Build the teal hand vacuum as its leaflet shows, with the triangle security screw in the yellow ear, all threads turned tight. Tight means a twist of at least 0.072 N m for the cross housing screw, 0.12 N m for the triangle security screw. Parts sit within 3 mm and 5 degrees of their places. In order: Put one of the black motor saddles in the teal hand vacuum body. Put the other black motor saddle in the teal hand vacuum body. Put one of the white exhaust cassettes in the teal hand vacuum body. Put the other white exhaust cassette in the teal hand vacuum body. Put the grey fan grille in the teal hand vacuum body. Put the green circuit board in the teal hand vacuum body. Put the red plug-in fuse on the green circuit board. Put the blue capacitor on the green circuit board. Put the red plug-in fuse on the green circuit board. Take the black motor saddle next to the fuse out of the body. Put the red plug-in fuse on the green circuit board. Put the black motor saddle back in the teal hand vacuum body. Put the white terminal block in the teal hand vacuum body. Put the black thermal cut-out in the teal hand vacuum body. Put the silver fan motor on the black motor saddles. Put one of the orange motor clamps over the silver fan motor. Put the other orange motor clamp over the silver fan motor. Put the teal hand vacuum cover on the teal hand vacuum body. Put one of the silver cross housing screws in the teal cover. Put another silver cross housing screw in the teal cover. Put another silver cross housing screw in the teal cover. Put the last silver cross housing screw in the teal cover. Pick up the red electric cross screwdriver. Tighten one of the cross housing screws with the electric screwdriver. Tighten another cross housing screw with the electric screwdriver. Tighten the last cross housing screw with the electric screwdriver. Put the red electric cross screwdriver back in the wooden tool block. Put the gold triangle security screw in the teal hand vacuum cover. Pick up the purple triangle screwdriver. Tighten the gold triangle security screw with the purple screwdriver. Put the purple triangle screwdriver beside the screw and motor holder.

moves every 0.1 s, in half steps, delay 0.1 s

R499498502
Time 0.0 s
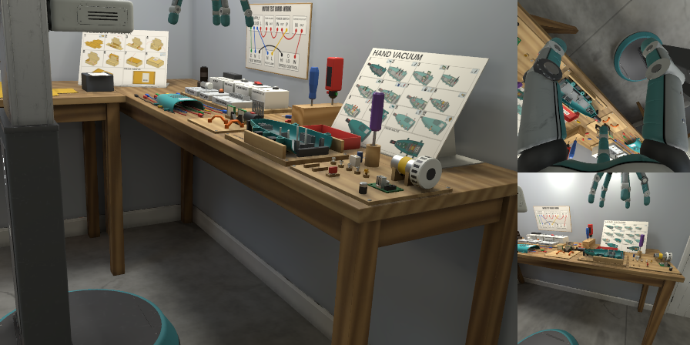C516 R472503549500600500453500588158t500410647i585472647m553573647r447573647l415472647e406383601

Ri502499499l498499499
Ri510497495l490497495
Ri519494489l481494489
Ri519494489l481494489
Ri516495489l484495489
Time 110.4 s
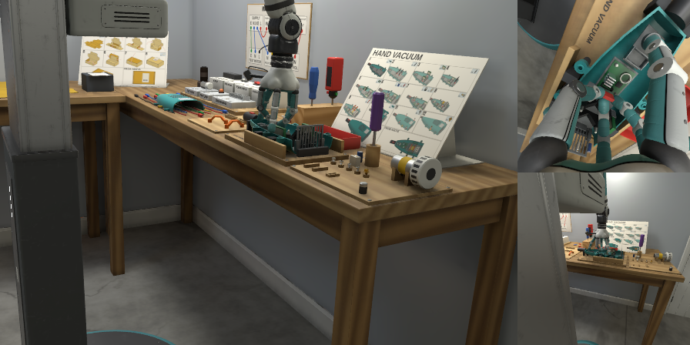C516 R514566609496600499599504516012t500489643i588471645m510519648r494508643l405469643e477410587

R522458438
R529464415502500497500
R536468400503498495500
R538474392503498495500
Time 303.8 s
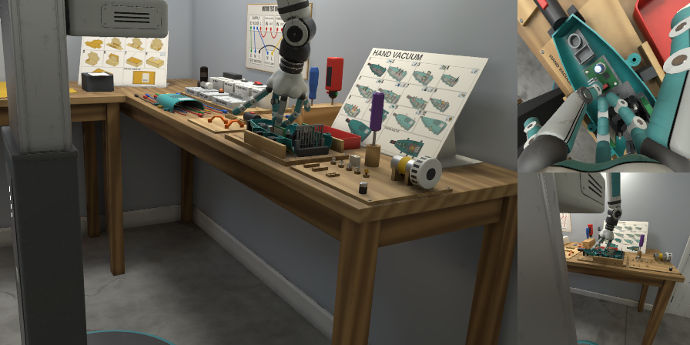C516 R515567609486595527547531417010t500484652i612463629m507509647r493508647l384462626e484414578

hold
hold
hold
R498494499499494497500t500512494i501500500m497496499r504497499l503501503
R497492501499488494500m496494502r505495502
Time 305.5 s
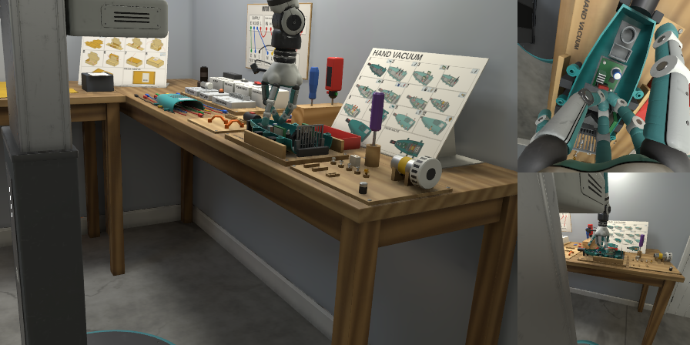C516 R515565612495600502600505502000t500497645i600467639m507508648r493508648l400468639e477411588

R497498501495478497500i501500500
R498498499497486498500
R499498497498492499500i501500500
Rl499500500
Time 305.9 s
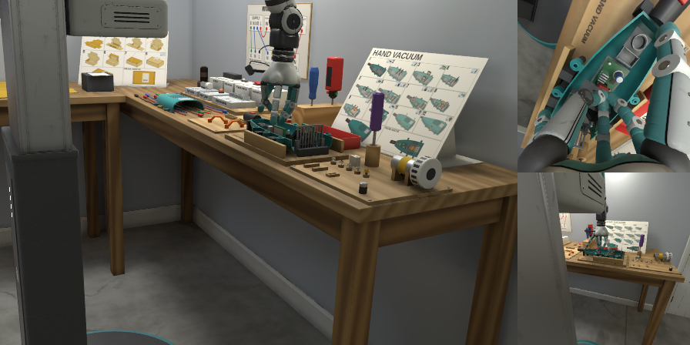C516 R515565612497600498598503517000t500497645i602467638m507508648r493508648l399467639e476411590

Ri502499498
R498498499i501499499
Ri500500499
R499496497502494501500i499500500l500500499
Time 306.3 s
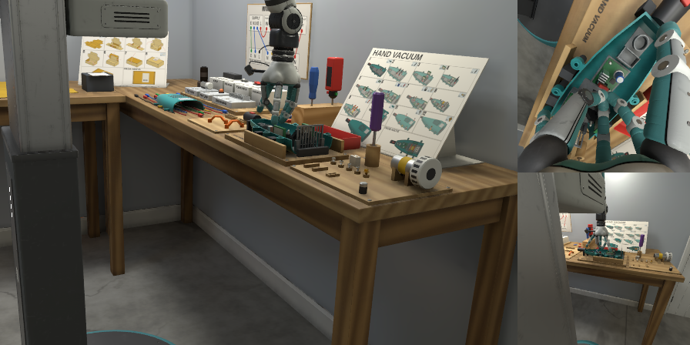C516 R515565612497600498598503518000t500497645i602467638m507508648r493508648l398467638e476411590

R499494497502486501500l499500499
R499494497500474500500l500500499
R498498496500464500500
R498500496503452499500
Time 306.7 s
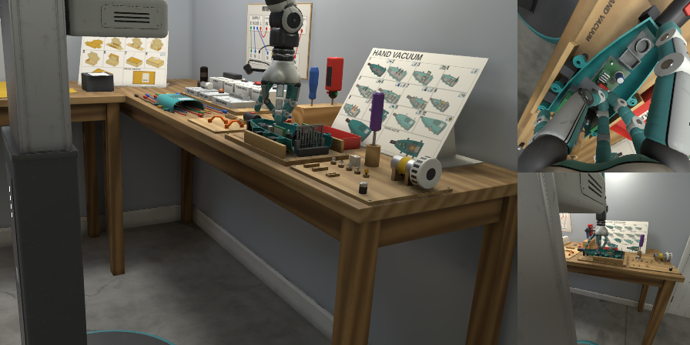C516 R515564612497600498595503532000t500497645i601467638m507508648r493508648l398467638e476411589

R500500496503442499500r503497497
R500498496502434501500t500500499
R500498496502428501500
R500498496503426499500
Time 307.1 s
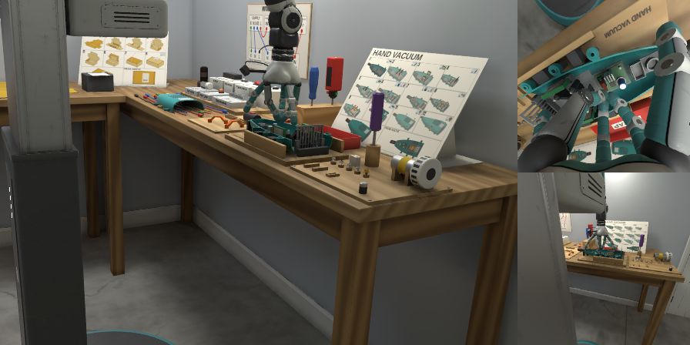C516 R515564612498600498571503571000t500497645i601467638m507508648r493508648l399467638e476411589

R499500497503426499500m496496497l500500501
R498500496503424499500t500501500r504497498
R499500497503424499500m496496497
R500498496501430498500
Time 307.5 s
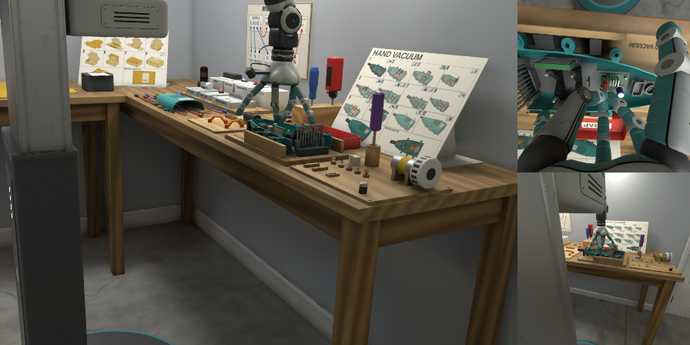C516 R515565611499600499521501598000t500497644i601467638m507508648r493508648l398467638e476411589

R500498496500436500500
R499498497500442500500
R499500497501450498500r504496497
R498500496501458498500l500500499
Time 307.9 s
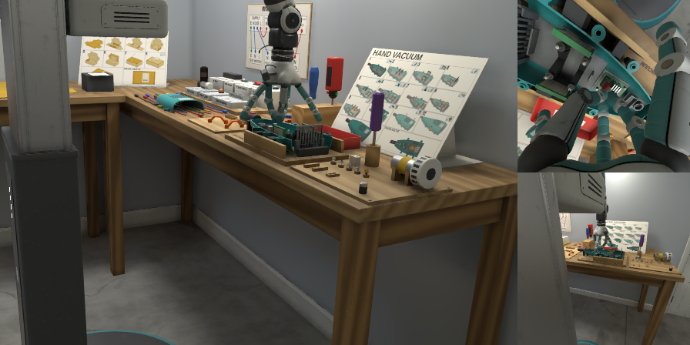C516 R515565611499600499475501597000t500497645i601467638m507508648r493508648l398467639e476410589

R499498494500466500500
R500500496500478500500
R499504497502486501500l499500500
hold
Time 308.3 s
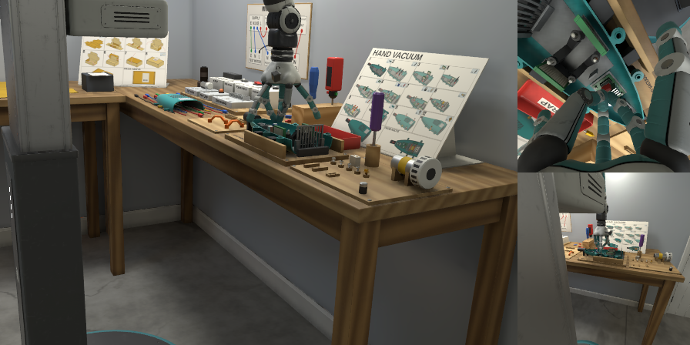C516 R515565611500600499454500589000t500497645i601467638m507508648r493508648l399467638e476411589

hold
hold
R499504497
R500508496499500497500
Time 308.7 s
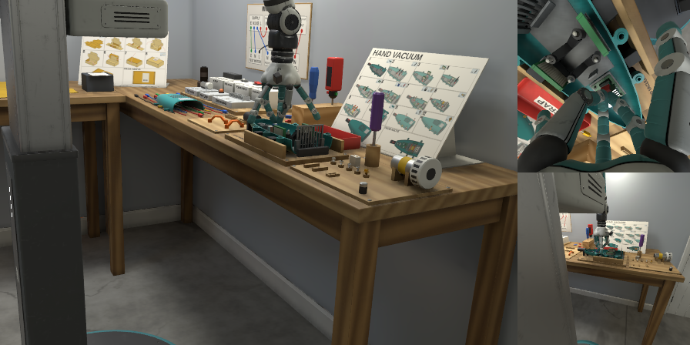C516 R515566611499600500452500588000t500497645i601467638m507508648r493508648l398467638e477411589

R500510496
R499508497
R499506497
R498506496
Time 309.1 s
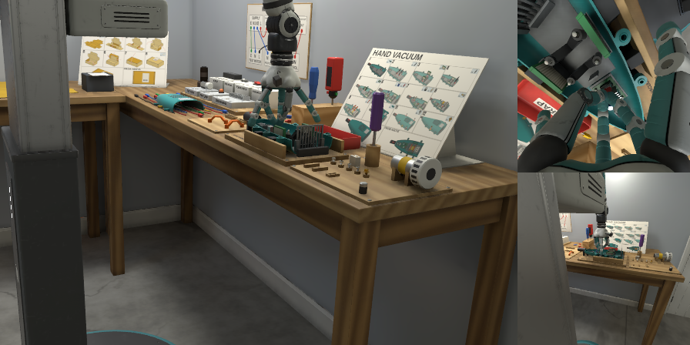C516 R516567611500600500452500588000t500497645i601467638m506507647r493508648l398467638e477412589

R497508493
R497510493
R496510491t500501499
R496510491m497498499
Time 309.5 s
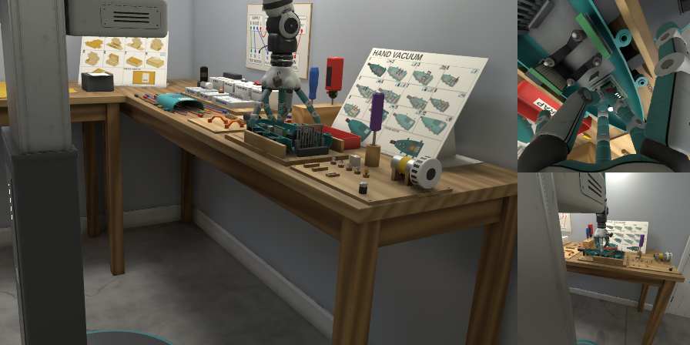C516 R516568610501600500452500588000t500496645i601467638m506507646r493508648l398467638e478412589

R495510490t500500499
R495510490
hold
R494510491m498499499
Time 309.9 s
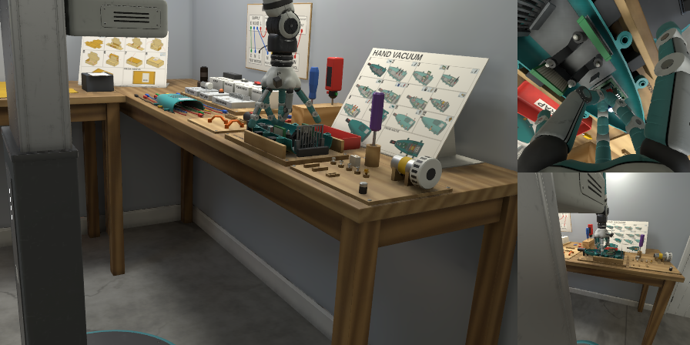C516 R516568610501600500452500588000t500495645i601467638m505506646r492507647l398467638e478412589

hold
Rt500501500
hold
Rt500500499
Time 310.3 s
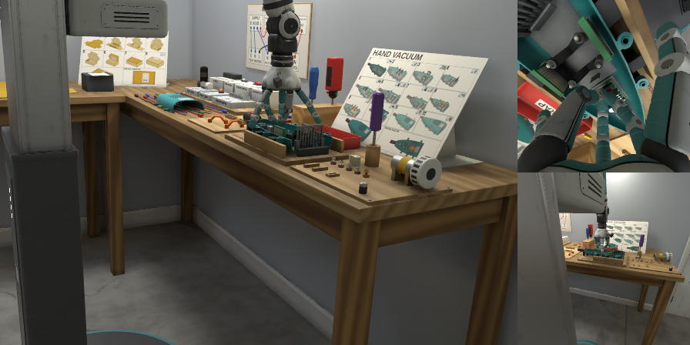C516 R516568609501600500452500588000t500495645i601467638m505506646r492507647l398467638e478412589

R491510492t500500499m498500499
R489510491
Rm499501500
R489508491
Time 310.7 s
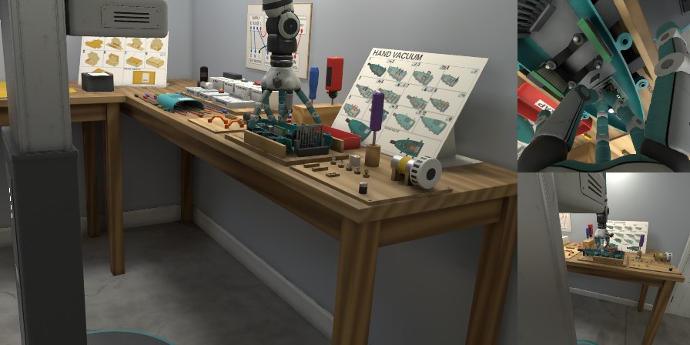C516 R516568609501600500452500588000t500494644i601467638m505505646r492505646l398467638e478412588

R488508493
R493504496
Rm497500499
Rt500493502i511497491m499503501r502500500l489496491
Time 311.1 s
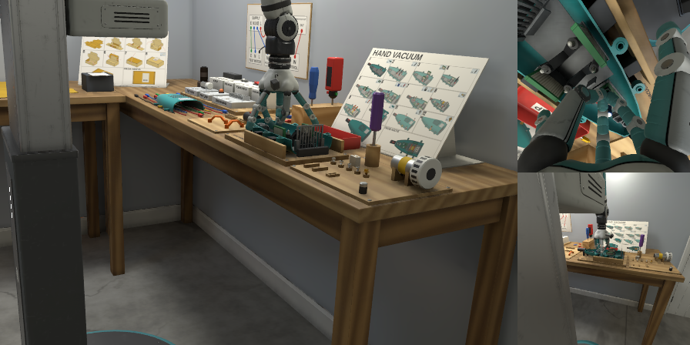C516 R514569608500600500452501588000t500494644i601467638m507507647r493506647l398467638e478413589

Rt500496502m497500503r504497503
Ri510497492m496499503r505497502
Rt500495501i503499498m498500502r503499501
R499492497t500492500i501500500m503507497r497508498
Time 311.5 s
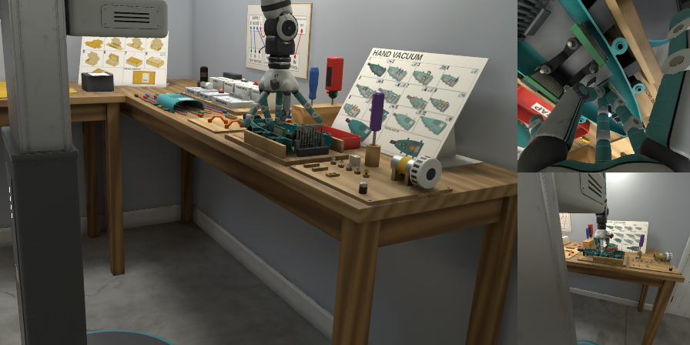C516 R514569608500600500452501588003t500490646i612464629m507508651r494505651l388464630e478413589

R499486497t500490500i501500500m506511497r496509496
R499478497t500490500m506513497r493514497
R499470497t500492500m506509498r493512497
R499464497
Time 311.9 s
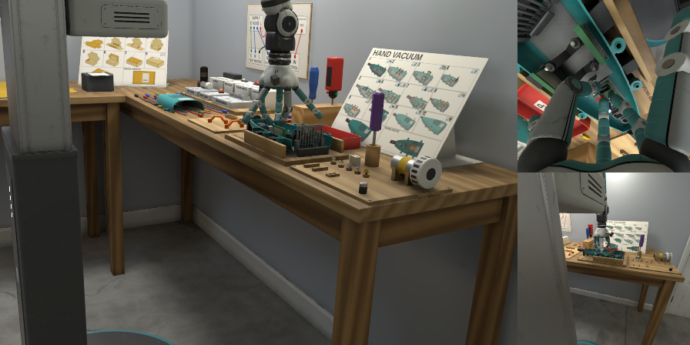C516 R514565608500600500452501588026t500478646i613464629m512519647r490515647l387464630e476409587

R498464499t500498500r497504500
R498468499m501500500
R499474497t500501500m500499500
R499486497
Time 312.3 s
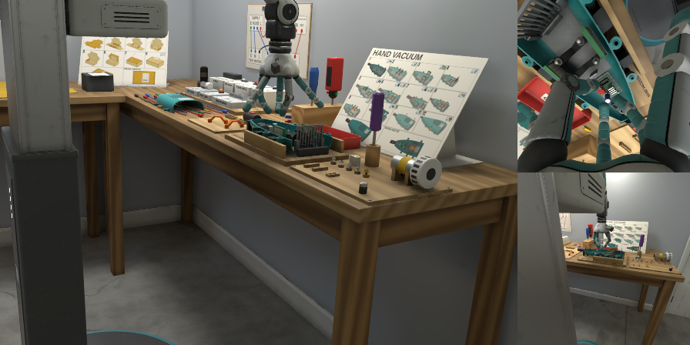C516 R514558608500600500452501588032t500476646i612464630m514521647r487519647l387464630e472405586

hold
Rm500499500
Rm500499500
Rt500498500m501501500r498502500
R500498504t500494500m503504500r496505500
R502496513t500491500m505507500r494507500
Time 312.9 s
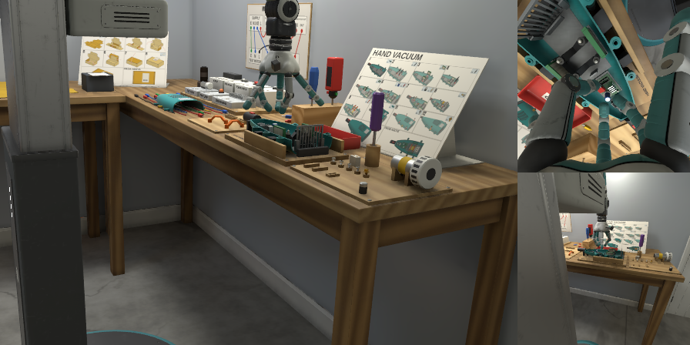C516 R514558608500600500452501588033t500476646i612464630m514520647r486520647l387464630e472405586

R501496517t500489500m507509500r493509500
R501496517t500491500m506508500r494508500
R501496517
R502496515
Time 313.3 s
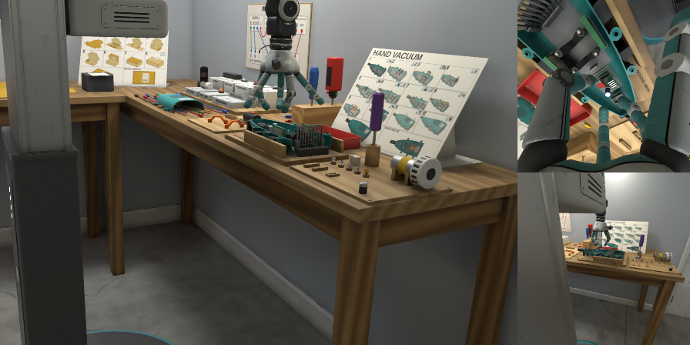C516 R515557613500600499452501588055t500464646i612464630m521529646r479528647l387464630e471405588

R502496508
hold
hold
Rt500497500i504498495m508511500r492511500l497499496
Rm513518502r487518502
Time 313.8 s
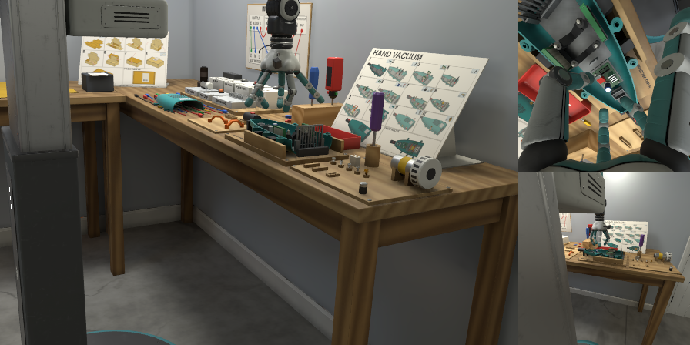C516 R515557614500600499452501588059t500463646i612464630m522530647r478530647l387463629e471405588

Rm513518502r487518502l496499496
Ri505498495m514518500r486518500l495498495
Rm514519498r486519498
Ri505499495m514519497r486519497l498499498
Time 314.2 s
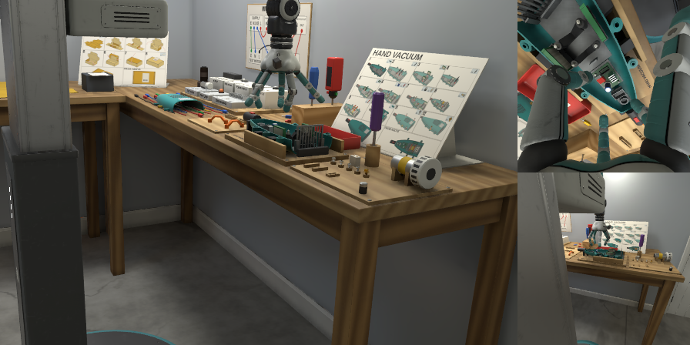C516 R515557614500600500452501588095t500460646i614463628m537551648r463551648l385463627e471405588

Ri502500498m513519495r487519495
Rm513518493r487518493
Ri499500501m513518491r487518491
Ri498501502m512516491r488516491
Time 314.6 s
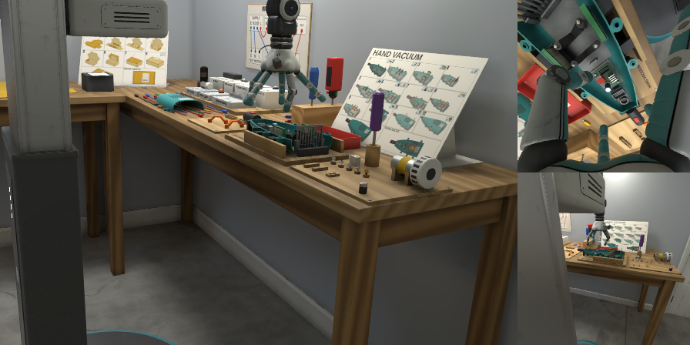C516 R515557614500600500452501588131t500460646i617462625m553573643r447573643l384462626e471405588

Rm509513492r491513492
Rm507509494r493510494
R498500499500498500500i498500501m505507495r495507495
R498510508499490502500i497501502m504506495r495506495
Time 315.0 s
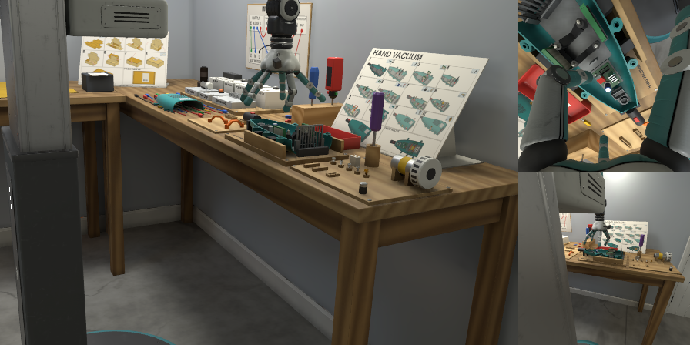C516 R515557614500600500452501588157t500460646i614463627m564588634r435589634l384462626e471406588

R497522520498482503500m504506496r496505496
R496530526497474505500t500502500i499500501
R495530527499468506500t500502499
R496528526499468506500t500502499
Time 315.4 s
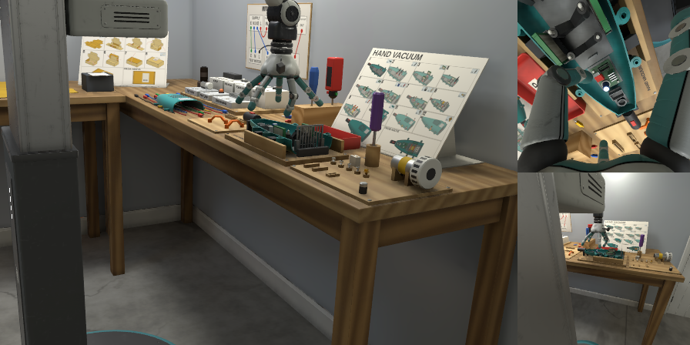C516 R514562619497600497439501579158t500460646i612464629m569595629r431595629l384462626e474411593

R496526521497472505500
R497522517498480503500t500501499
R496516514501486503500
R498508508
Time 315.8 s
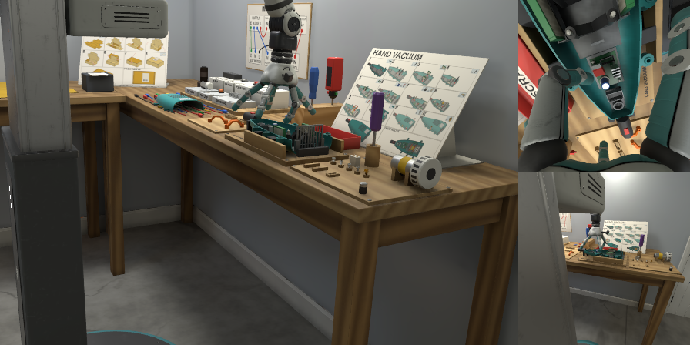C516 R514568624494600495425499567158t500462645i612463629m569595629r431595629l384462626e476417598

hold
hold
hold
R499506497i501500499m501501499l499500499
R499516497
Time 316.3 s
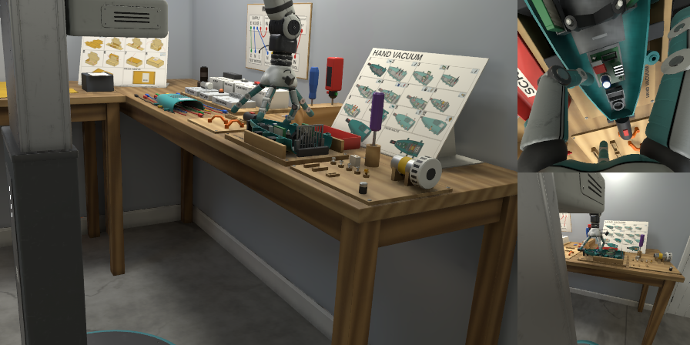C516 R513569625494600495424499565158t500463644i612464629m569595629r431595629l384462626e476418598

R501520498
R502518497m501501499
R500514496l499500499
R498510496
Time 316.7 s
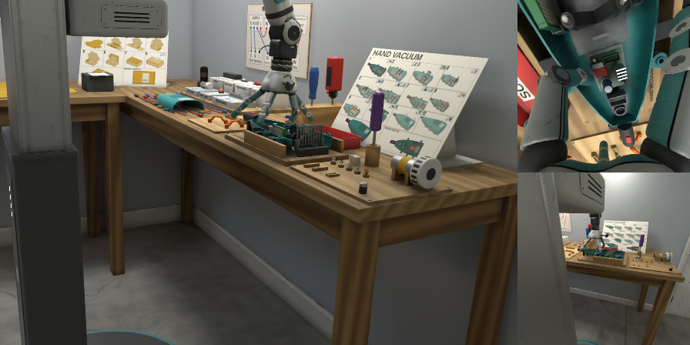C516 R514573625494600495424499565158t500463644i613463629m571597628r431595629l383462625e478421599

Rm500501499
R496502495
R497500493
R497498493t500498500l499499499
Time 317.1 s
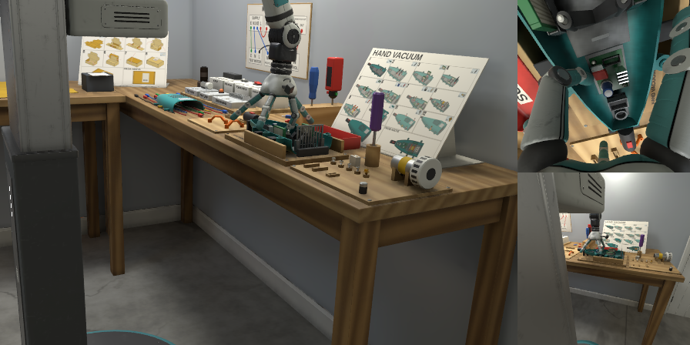C516 R513575624494600495424499565158t500462644i613463628m571598627r431595629l382462624e478421599

R497498493m501500499
R497498493t500499500
Rt500501500
Rm499499501l499500499
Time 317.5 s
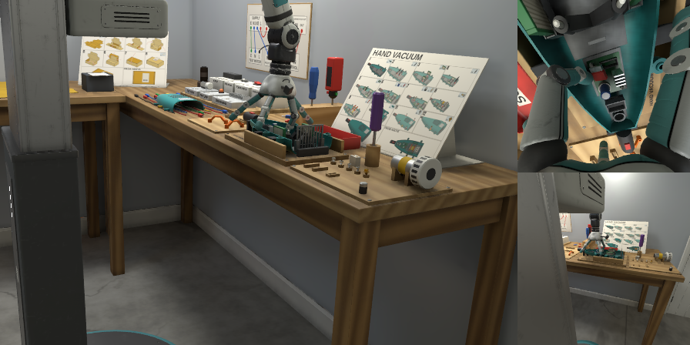C516 R513574624494600495424499565158t500461645i613463628m571597627r431595629l382462624e478421599

Rt500499500
hold
Rm499499501
R498498496l499500499
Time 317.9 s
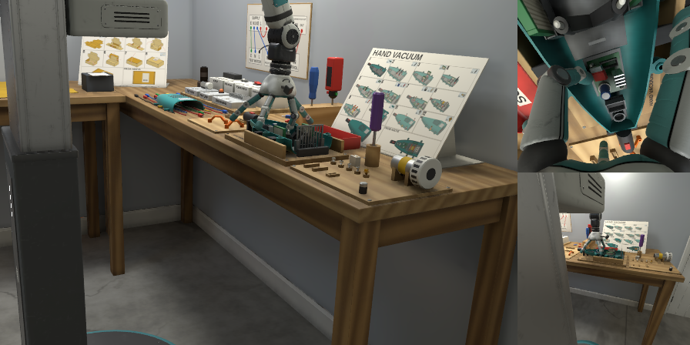C516 R513574624494600495424499565158t500460645i613463628m570596628r431595629l382462623e478421599

hold
R498496496
hold
R495498497l499500499
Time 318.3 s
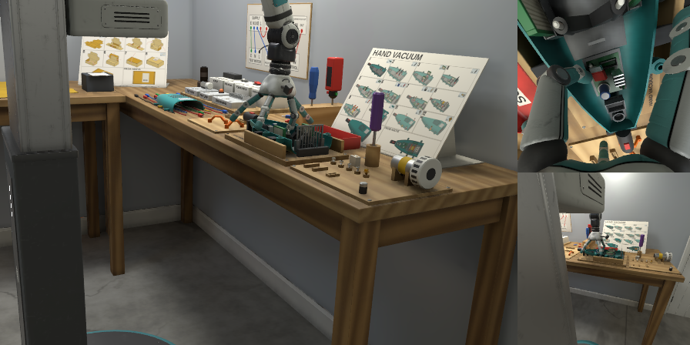C516 R513574623494600495424499565158t500460645i613463628m569595629r431595629l381462623e478421599

R497498498
hold
Rl499499499
hold
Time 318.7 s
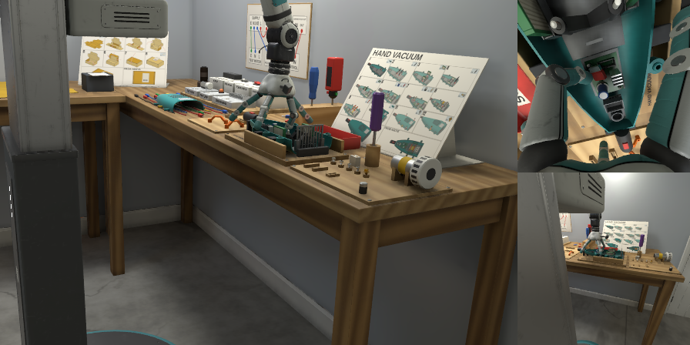C516 R512574623494600495424499565158t500460645i613463628m569595629r431595629l380462622e478421599

hold
R498498496l501500501
hold
R498496496
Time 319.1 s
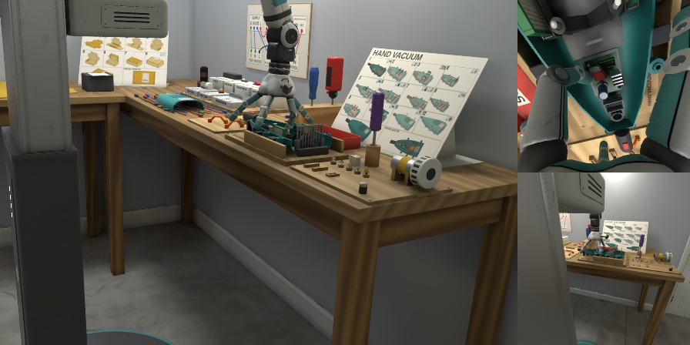C516 R512574623494600495424499565158t500460645i613463628m569595629r431595629l381461622e478421599

R496498495l501500501
R496498495
R496498495
Rl501501501
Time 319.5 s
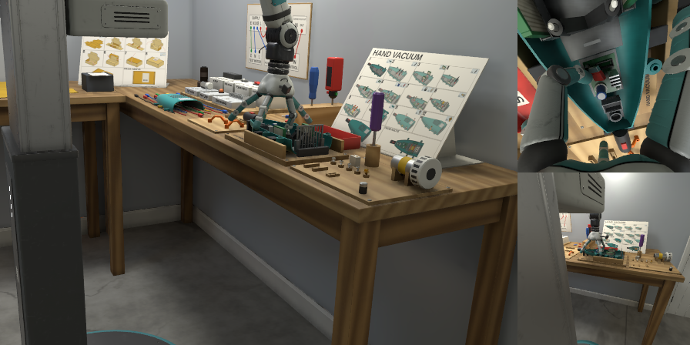C516 R512574623494600495424499565158t500460645i613463628m569595629r431595629l382461623e478420599

R499498494
hold
Rl501500501
Rl501500501
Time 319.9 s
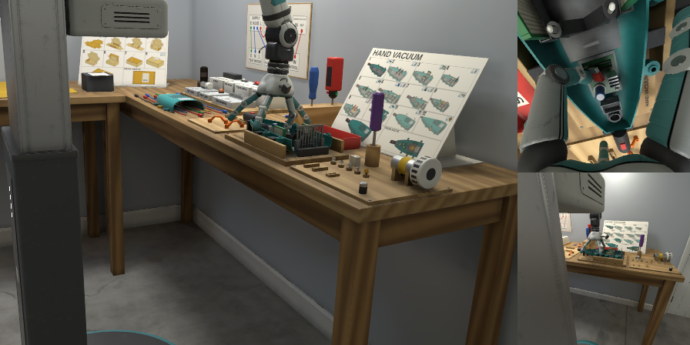C516 R511574622494600495424499565158t500460645i613463628m569595629r431595629l384463626e478420599

hold
hold
hold
R498500496
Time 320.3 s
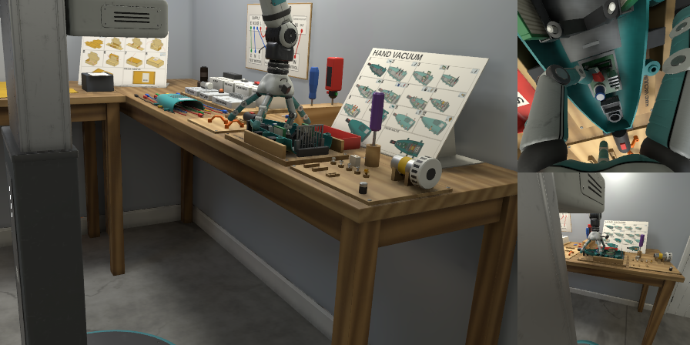C516 R511574622494600495424499565158t500460645i613463628m569595629r431595629l385462626e478420599

hold
R498498496
R498498496
R498498496
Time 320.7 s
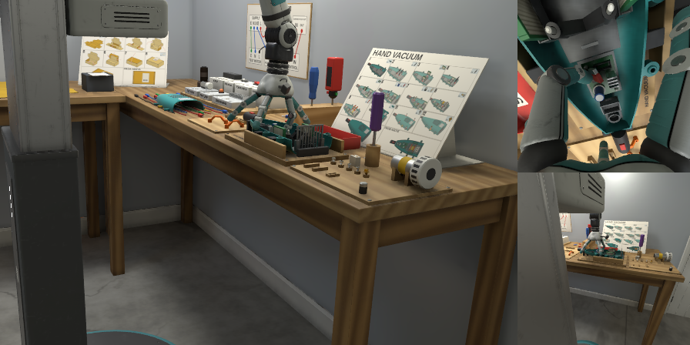C516 R511574622494600495424499565158t500460645i613463628m569595629r431595629l385462626e478420599

hold
hold
hold
hold
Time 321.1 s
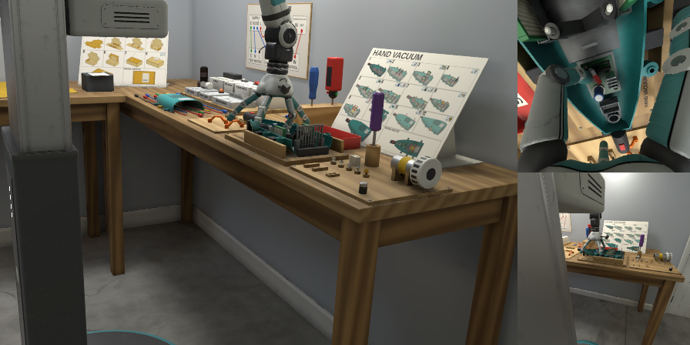C516 R511574622494600495424499565158t500460645i613463628m569595629r431595629l385462626e478420599

hold
hold
R498498496
hold
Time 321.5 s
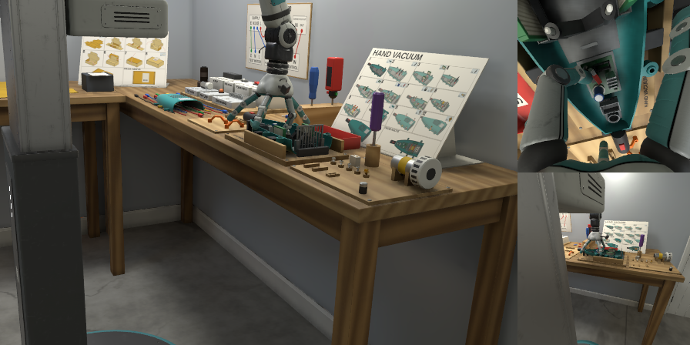C516 R511574622494600495424499565158t500460645i613463628m569595629r431595629l385462626e478420599

hold
Rt500499500
hold
hold
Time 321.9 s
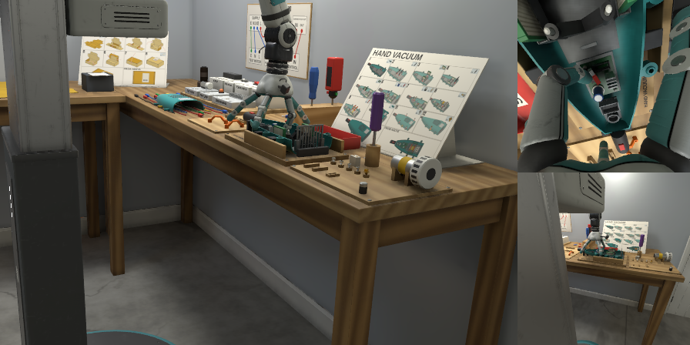C516 R511574622494600495424499565158t500459645i613463628m569595629r431595629l385462626e478420599

hold
hold
Rt500499500
hold
